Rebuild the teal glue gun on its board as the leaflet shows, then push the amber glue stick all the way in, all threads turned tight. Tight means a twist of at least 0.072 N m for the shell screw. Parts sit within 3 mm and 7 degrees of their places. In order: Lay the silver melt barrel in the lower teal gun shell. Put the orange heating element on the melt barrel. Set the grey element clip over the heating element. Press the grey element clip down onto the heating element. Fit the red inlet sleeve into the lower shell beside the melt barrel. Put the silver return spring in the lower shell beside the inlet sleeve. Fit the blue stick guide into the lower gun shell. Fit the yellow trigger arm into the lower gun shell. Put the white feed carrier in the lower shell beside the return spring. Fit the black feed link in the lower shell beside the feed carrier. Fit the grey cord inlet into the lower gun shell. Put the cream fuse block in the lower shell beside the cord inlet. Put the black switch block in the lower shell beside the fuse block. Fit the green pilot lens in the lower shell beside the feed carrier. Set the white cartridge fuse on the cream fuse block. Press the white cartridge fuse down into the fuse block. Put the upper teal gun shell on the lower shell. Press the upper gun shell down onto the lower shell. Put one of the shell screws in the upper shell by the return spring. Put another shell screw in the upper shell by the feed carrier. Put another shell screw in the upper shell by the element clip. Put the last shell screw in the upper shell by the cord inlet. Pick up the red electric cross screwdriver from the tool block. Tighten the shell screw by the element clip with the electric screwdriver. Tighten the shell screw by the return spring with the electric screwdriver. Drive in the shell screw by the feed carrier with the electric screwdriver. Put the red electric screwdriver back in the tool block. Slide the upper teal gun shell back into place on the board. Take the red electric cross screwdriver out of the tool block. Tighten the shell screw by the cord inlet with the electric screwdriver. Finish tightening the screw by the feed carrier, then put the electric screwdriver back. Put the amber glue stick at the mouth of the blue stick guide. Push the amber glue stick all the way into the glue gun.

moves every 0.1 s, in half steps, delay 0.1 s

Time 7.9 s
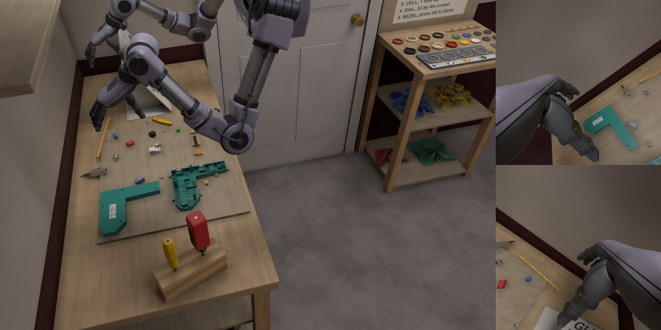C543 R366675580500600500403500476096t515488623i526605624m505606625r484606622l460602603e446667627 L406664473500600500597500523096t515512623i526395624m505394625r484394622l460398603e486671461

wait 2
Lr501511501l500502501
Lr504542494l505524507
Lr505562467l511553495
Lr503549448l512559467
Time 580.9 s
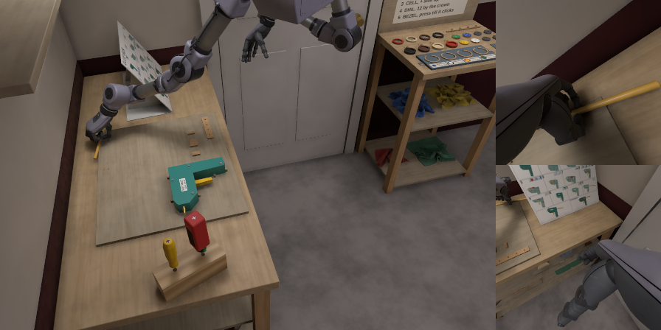C543 R502702629503582443424538552096t515488623i526605624m505606625r484606622l460602603e591675613 L347747554500600500594500535001t515462608i522436610m505456574r489460566l473462560e444667548

hold
hold
Lt500498500
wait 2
Lt500498501
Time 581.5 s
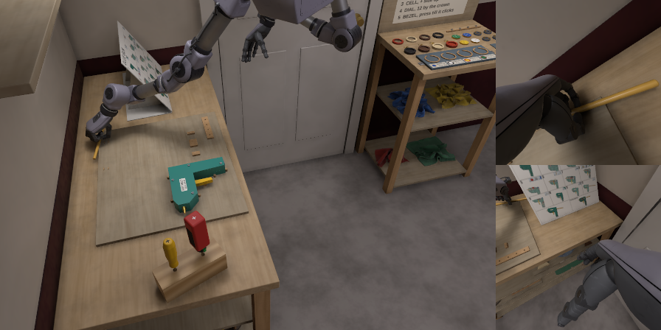C543 R502702629503582443424538552096t515488623i526605624m505606625r484606622l460602603e591675613 L347747554500600500594500535000t515460608i522436610m505456574r489460566l473462560e444667548

hold
Lt500501501
L501504498t501501499i500503498m500500499r500500499l500500499
Lt501500499i500505498m500500497r500500497l500500497
Li500504498
L502502501m500500497r500500497l500500498
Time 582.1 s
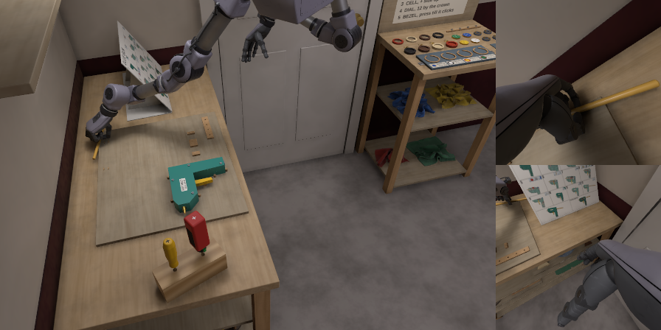C543 R501702629503582443424538552096t515488623i526605624m505606625r484606622l460602603e591675613 L347747554500600500594500535000t516460607i522437609m505456572r489460564l473462558e444667548

Lm500500497r500500497l500500498
Lm500500497l500500498
hold
L502498501i500503499m500500497r500499498l500499498
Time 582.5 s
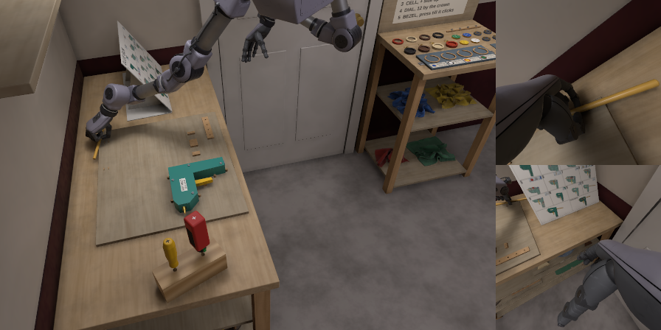C543 R502702629503582443424538552096t515488623i526605624m505606625r484606622l460602603e591675613 L347747554500600500594500535000t516460607i522437609m505456569r489460561l473462555e444667548

L502492499
L502486499r500499499
L500482500
L498480499t500498499
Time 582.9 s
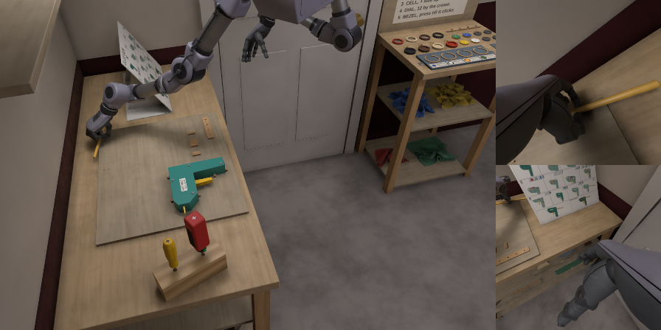C543 R502702629503582443424538552096t515488623i526605624m505606625r484606622l460602603e591675613 L348745554500600500594500535000t516460608i522438609m505456566r488459559l473461553e445668547

L498480499
L500486500
hold
L500498500
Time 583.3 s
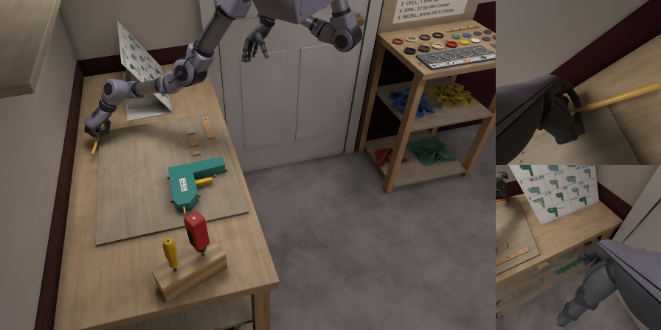C543 R502702629503582443424538552096t515488623i526605624m505606625r484606622l460602603e591675613 L348742554500600500594500535000t516460607i522438609m505456566r488459559l473461553e447668545

hold
hold
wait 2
L498500501
hold
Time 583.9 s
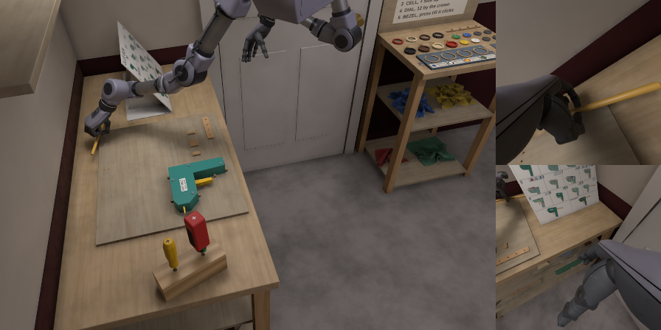C543 R502702629503582443424538552096t515488623i526605624m505606625r484606622l460602603e591675613 L348742554500600500594500535000t515460607i522438609m505456566r488459559l473461553e447669545

hold
hold
L521488494500524500500
L543478488500550500500
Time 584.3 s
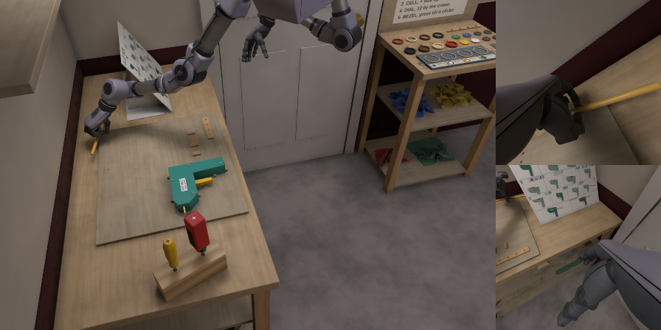C543 R502702629503582443424538552096t515488623i526605624m505606625r484606622l460602603e591675613 L347742554500600500594500533000t516460607i522438609m505456566r488459559l473461553e446668545

L560482482500564500500
L558488486500566500500
L556490487500568500500
L557494484501568498500
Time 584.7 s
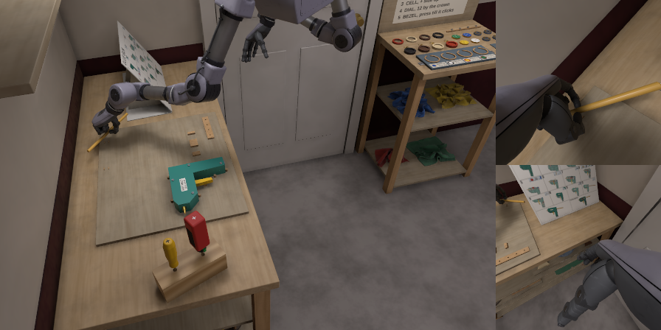C543 R502702629503582443424538552096t515488623i526605624m505606625r484606622l460602603e591675613 L359738551500600499599500487000t515460607i522438609m505456566r488459559l473461553e458673525

L559494484502568499500
L559496484502568499500
L558498486501568498500
L558498486501570498500
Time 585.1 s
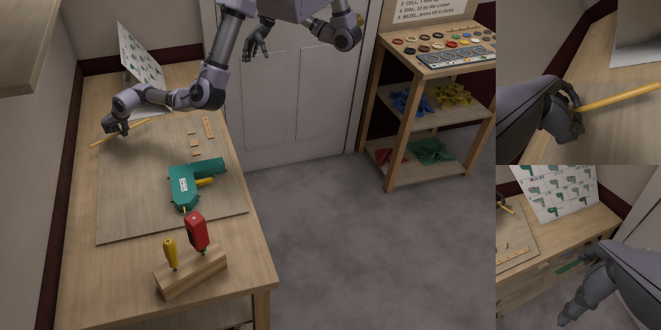C543 R502702629503582443424539552096t515488623i526605624m505606625r484606622l460602603e591675613 L372737548500600500581500441000t515460607i522438609m505456566r488459559l473461553e464668507

L556498485501568498500
L559500484502568499500
L558500486502566499500
L559500484501568498500
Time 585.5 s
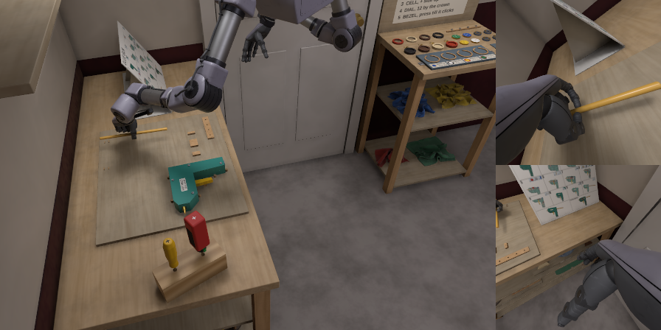C543 R502702629503582443424538552096t515488623i526605624m505606625r484606622l460602603e591675613 L384737545500600500543500410000t515460607i522438609m505456566r488459559l473461553e462659494

L559502484501570498500
L559502484501570498500
L556502485501568498500
L559504484501570498500
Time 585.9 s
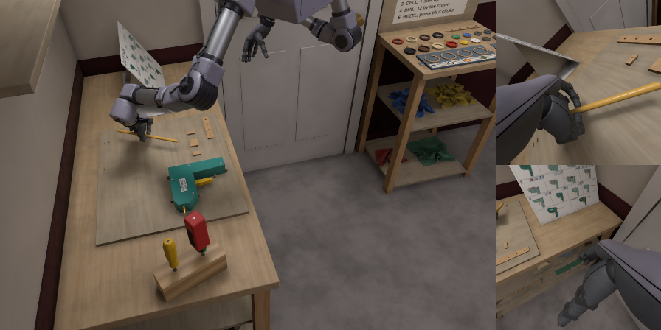C543 R502702629503582443424538552096t515488623i526605624m505606625r484606622l460602603e591675613 L397737542500600499493499400000t515460607i522438609m505456566r488459559l473461553e460655490

L556506485501568498500
L559506484501568498500
L558508486499568498500
L559512484498568499500
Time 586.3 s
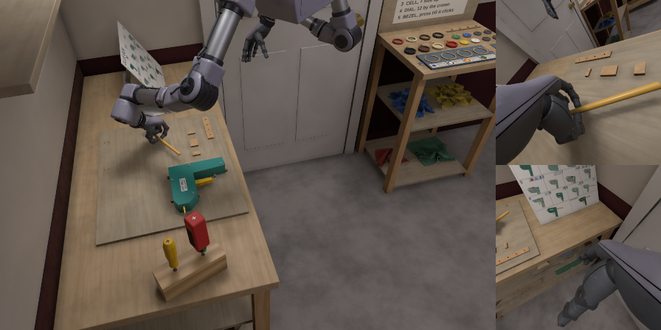C543 R502702629503582443424538552096t515488623i526605624m505606625r484606622l460602603e591675613 L409739539500600500446500416000t515460607i522438609m505456566r488459559l473461553e460656492

L556520487498564499500
L550524486499558498500
L531516493501536498500
L511506497
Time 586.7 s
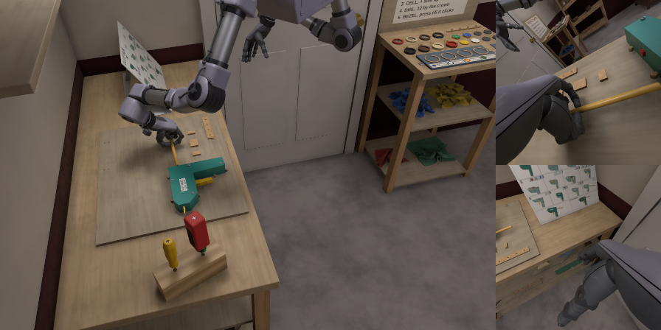C543 R502702629503582443424538552096t515488623i526605624m505606625r484606622l460602603e591675613 L420743536500600500415500447000t515460607i522438609m505456566r488459559l473461553e464662496

L501500498498502499500
L499500502
hold
L499500498
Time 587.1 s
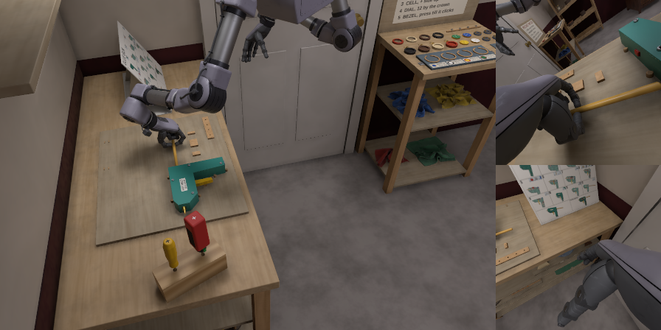C543 R502702629503582443424538552096t515488623i526605624m505606625r484606622l460602603e591675613 L421743536500600499414500449000t515460607i522438609m505456566r488459559l473461553e465663498

L496500493500498500500
L493500488502494499500
L495500490
hold
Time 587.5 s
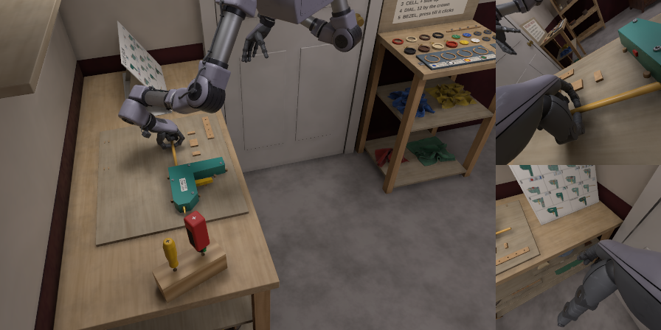C543 R502702629503582443424538552096t515488623i526605624m505606625r484606622l460602603e591675613 L420743534501600500415501447000t515460607i522438609m505456566r488459559l473461553e464662497

hold
hold
hold
L499500496
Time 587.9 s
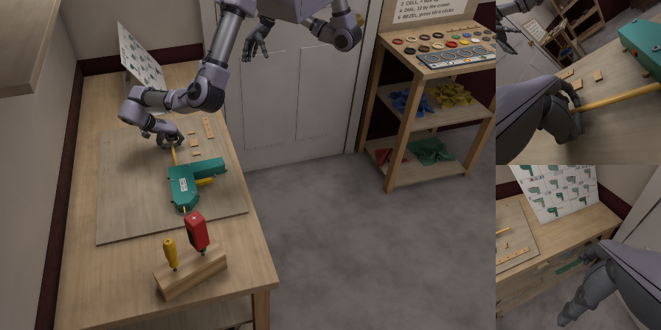C543 R502702629503582443424538552096t515488623i526605624m505606625r484606622l460602603e591675613 L420743534501600500415501447000t515460607i522438609m505456566r488459559l473461553e464662496

L500498492
L500498492
L502500492
L504500495
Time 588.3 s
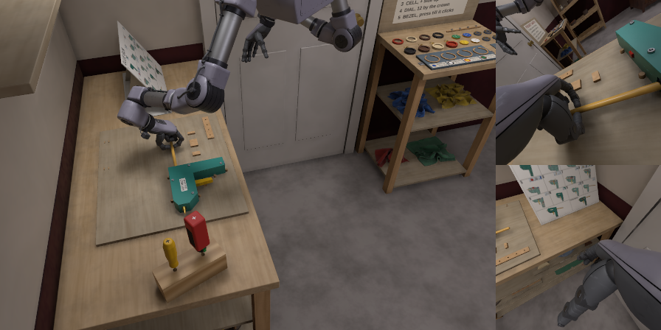C543 R502702629503582443424538552096t515488623i526605624m505606625r484606622l460602603e591675613 L420743533500600500415501447000t515460607i522438609m505456566r488459559l473461553e464661495

L502500492
L502500492
L502500492
L502500492
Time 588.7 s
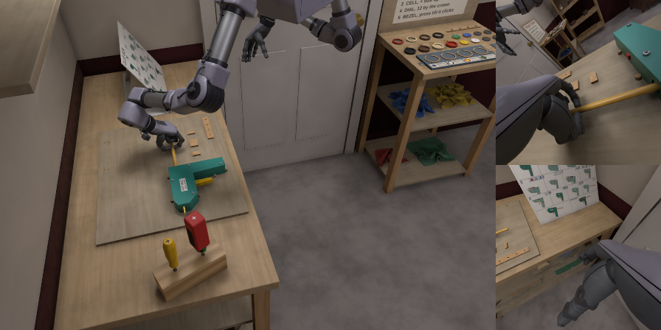C543 R502702629503582443424538552096t515488623i526605624m505606625r484606622l460602603e591675613 L421743531501600500415501447000t515460607i522438609m505456566r488459559l473461553e464660494

L501500490
L501500488
L503500488
L503500488
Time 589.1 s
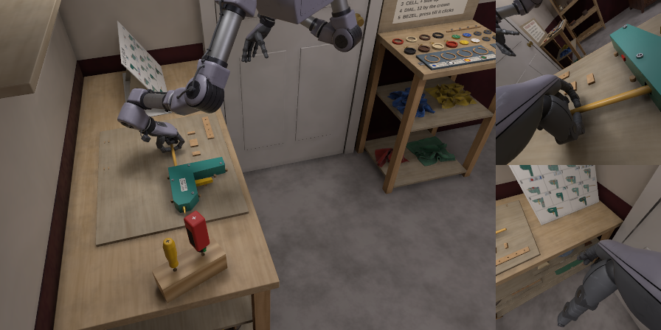C543 R502702629503582443424538552096t515488623i526605624m505606625r484606622l460602603e591675613 L421743529501600500415501447000t515460607i522438609m505456566r488459559l473461553e464659493

L503500490
hold
L501498498
hold
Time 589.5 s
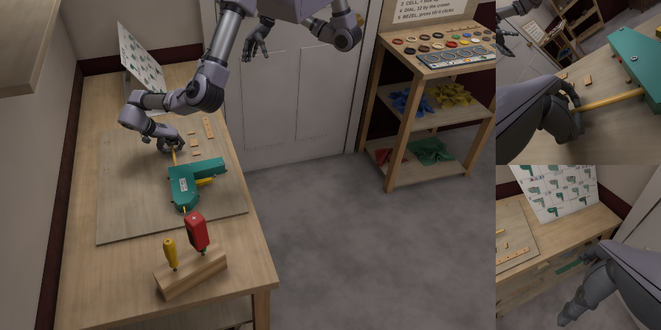C543 R502702629503582443424538552096t515488623i526605624m505606625r484606622l460602603e591675613 L421743527501600500415501447000t515460607i522438609m505456566r488459559l473461553e464658491

hold
hold
L501502496498500499500
L502502492498502501500
L504502493
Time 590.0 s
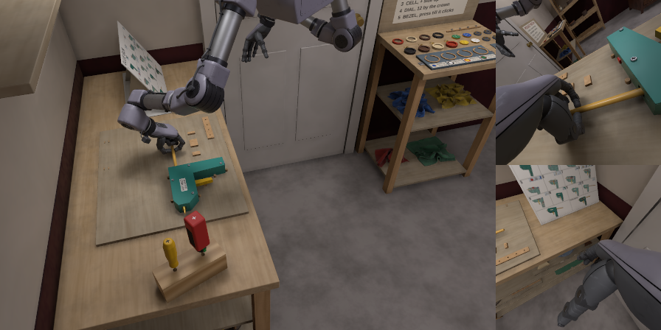C543 R502702629503582443424538552096t515488623i526605624m505606625r484606622l460602603e591675613 L421743527501600500415501447000t515460607i522438609m505456566r488459559l473461553e464658491

L505502491
L503500490498500499500
L501500488
L503500490
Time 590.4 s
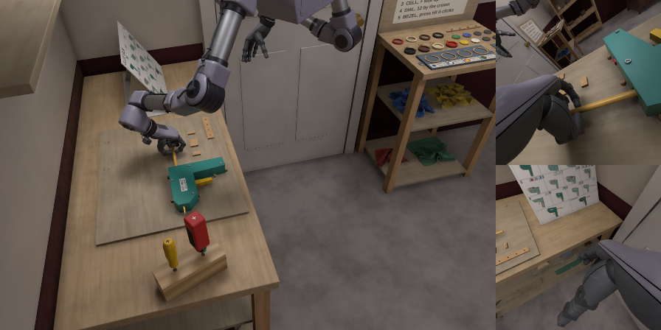C543 R502702629503582443424538552096t515488623i526605624m505606625r484606622l460602603e591675613 L422743525500600499415500447000t515460607i522438609m505456566r488459559l473461553e465657490

L503500490
L503500490
L503500488
L503500488
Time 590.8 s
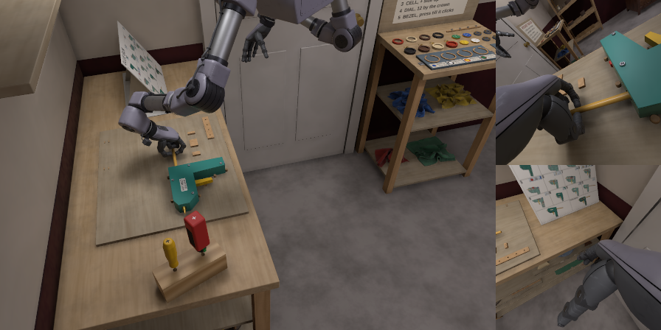C543 R502702629503582443424538552096t515488623i526605624m505606625r484606622l460602603e591675613 L423743523500600499415499447000t515460607i522438609m505456566r488459559l473461553e465656489

L501500488
L501500488
L503500490
L503500490
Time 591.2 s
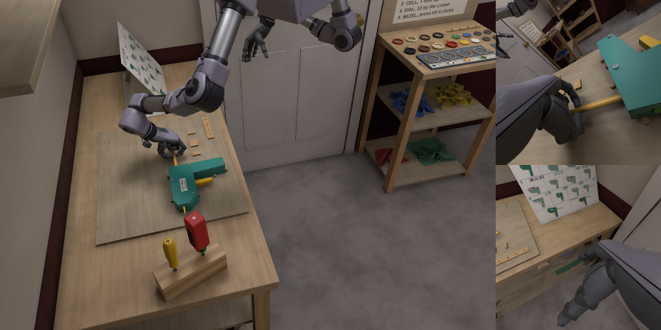C543 R502702629503582443424538552096t515488623i526605624m505606625r484606622l460602603e591675613 L423743520500600498415499447000t515460607i522438609m505456566r488459559l473461553e465654487

L503500490
L503500488t500497498i500501500
L503500488
L503500488
